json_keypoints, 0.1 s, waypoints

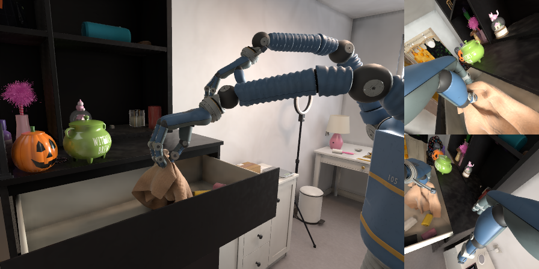R 820 -170 1445, 0 0 -100, 100 0 0, 154, tips 26 -17 196, 37 167 199, 7 168 200, -22 168 194. L 1037 197 1261, 29 13 -95, -87 -37 -32, 6, tips 27 -55 198, 39 -87 201, 6 -86 200, -22 -83 195. Camera 827 985 1510, 10 -98 -19, -99 -10 2
{"right": {"points": [820.4, -169.8, 1565.0, 733.2, -170.0, 1445.4, 906.8, -169.8, 1444.7], "thumb": [26.3, -17.3, 196.4], "index": [37.1, 167.0, 198.5], "middle": [7.0, 167.8, 199.6], "ring": [-22.1, 168.4, 193.7]}, "left": {"points": [1001.7, 181.7, 1374.6, 1025.6, 192.4, 1256.8, 1048.1, 201.9, 1265.1], "thumb": [26.9, -54.6, 197.8], "index": [38.6, -86.6, 201.3], "middle": [6.2, -86.1, 199.7], "ring": [-22.3, -82.9, 194.5]}}

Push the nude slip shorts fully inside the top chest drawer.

{"right": {"points": [820.6, -169.2, 1564.8, 733.4, -169.4, 1445.1, 907.0, -169.3, 1444.6]}, "left": {"points": [1006.5, 200.2, 1425.5, 1042.7, 217.2, 1311.9, 1059.3, 224.7, 1320.1], "thumb": [29.8, -87.7, 186.8], "index": [35.8, -63.1, 192.2], "middle": [7.3, -77.0, 195.1], "ring": [-21.6, -81.5, 193.3]}}
